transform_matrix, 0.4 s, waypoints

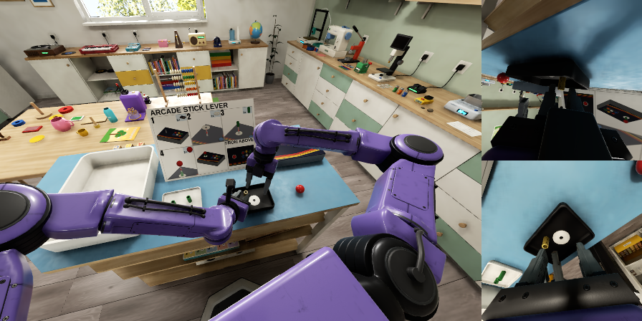R 394 -234 79, -18 21 -96, -77 -64 0, 57. L 399 -180 45, 52 -62 -59, 77 64 0, 25. Head -26 47. Camera 122 -36 575, 61 -30 -73, -44 -90 0
right matrix: 0.616 -0.766 -0.181 0.394 -0.736 -0.642 0.213 -0.234 -0.279 0.002 -0.960 0.079; gripper: 0.057
left matrix: -0.379 0.765 0.520 0.399 0.449 0.643 -0.620 -0.180 -0.809 -0.001 -0.588 0.045; gripper: 0.025
head: -0.453 0.820

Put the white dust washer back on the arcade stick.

right matrix: 0.885 -0.437 -0.160 0.389 -0.430 -0.900 0.074 -0.230 -0.176 0.004 -0.984 0.070
left matrix: -0.301 0.916 0.266 0.360 0.693 0.401 -0.599 -0.077 -0.655 0.004 -0.755 0.169
head: -0.452 0.819
